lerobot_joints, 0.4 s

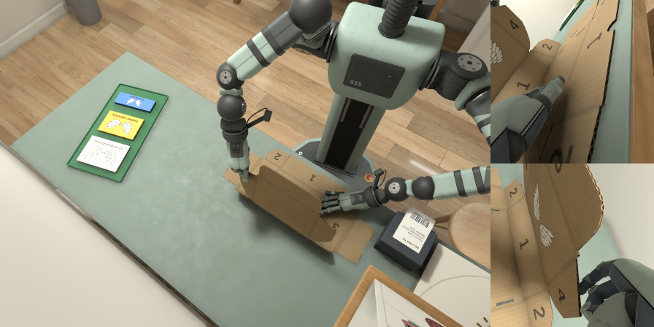R joints 145 -11 -36 108 -52 -18 -12, 481 -233 1016, -24 4 -97, 90 37 -21, 32, tips 13 9 91, 13 69 91, 5 37 63, -8 34 55. L joints 92 45 49 120 -1 17 -101, 411 49 818, 13 -22 -97, -45 85 -26, 25, tips 47 -87 62, 22 -120 82, 4 -129 85, -15 -121 82. Torso joints 719. Base. Camera 899 -23 1878, -43 -22 -88, -41 91 -3
{"right_j1.pos": 144.6, "right_j2.pos": -10.7, "right_j3.pos": -35.5, "right_j4.pos": 108.2, "right_j5.pos": -52.5, "right_j6.pos": -17.7, "right_j7.pos": -11.7, "right_grip.pos": 39, "right_thumb_x.pos": 13.3, "right_thumb_y.pos": 8.8, "right_thumb_z.pos": 91.1, "right_index_x.pos": 12.8, "right_index_y.pos": 69.3, "right_index_z.pos": 91.0, "right_middle_x.pos": 5.4, "right_middle_y.pos": 37.1, "right_middle_z.pos": 62.9, "right_ring_x.pos": -8.4, "right_ring_y.pos": 33.9, "right_ring_z.pos": 55.2, "left_j1.pos": 91.7, "left_j2.pos": 45.1, "left_j3.pos": 48.6, "left_j4.pos": 120.5, "left_j5.pos": -1.1, "left_j6.pos": 16.7, "left_j7.pos": -100.8, "left_grip.pos": 31, "left_thumb_x.pos": 46.6, "left_thumb_y.pos": -87.3, "left_thumb_z.pos": 62.5, "left_index_x.pos": 22.5, "left_index_y.pos": -120.1, "left_index_z.pos": 81.6, "left_middle_x.pos": 3.6, "left_middle_y.pos": -129.5, "left_middle_z.pos": 84.9, "left_ring_x.pos": -14.9, "left_ring_y.pos": -121.1, "left_ring_z.pos": 82.1, "t1.pos": 718.7, "forward.pos": 0.0, "left.pos": 0.0, "turn_left.pos": 0.0}

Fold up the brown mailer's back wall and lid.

{"right_j1.pos": 147.5, "right_j2.pos": -12.1, "right_j3.pos": -39.3, "right_j4.pos": 125.1, "right_j5.pos": -58.2, "right_j6.pos": -15.8, "right_j7.pos": -29.1, "right_grip.pos": 39, "right_thumb_x.pos": 13.2, "right_thumb_y.pos": 8.6, "right_thumb_z.pos": 91.0, "right_index_x.pos": 12.4, "right_index_y.pos": 68.1, "right_index_z.pos": 91.0, "right_middle_x.pos": 5.6, "right_middle_y.pos": 36.4, "right_middle_z.pos": 63.0, "right_ring_x.pos": -8.4, "right_ring_y.pos": 34.1, "right_ring_z.pos": 56.0, "left_j1.pos": 92.3, "left_j2.pos": 42.4, "left_j3.pos": 48.3, "left_j4.pos": 118.7, "left_j5.pos": 3.6, "left_j6.pos": 17.0, "left_j7.pos": -96.7, "left_grip.pos": 13, "left_thumb_x.pos": 47.0, "left_thumb_y.pos": -87.4, "left_thumb_z.pos": 62.3, "left_index_x.pos": 22.3, "left_index_y.pos": -114.2, "left_index_z.pos": 87.6, "left_middle_x.pos": 2.6, "left_middle_y.pos": -108.5, "left_middle_z.pos": 101.9, "left_ring_x.pos": -14.9, "left_ring_y.pos": -116.5, "left_ring_z.pos": 86.9, "t1.pos": 718.6, "forward.pos": 0.0, "left.pos": 0.0, "turn_left.pos": 0.0}
